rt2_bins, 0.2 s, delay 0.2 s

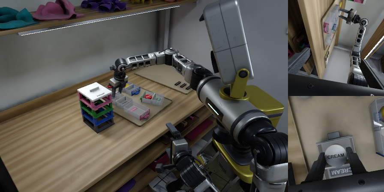R 406 -558 62, 15 -21 -97, -81 -59 0, 45. L 265 -27 146, 0 -99 -17, 0 -17 99, 110. Base. Camera 521 558 738, -21 -82 -53, -97 24 1

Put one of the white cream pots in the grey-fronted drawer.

0 128 128 123 128 128 128 154 128 128 128 128 128 128 0 128 128 128
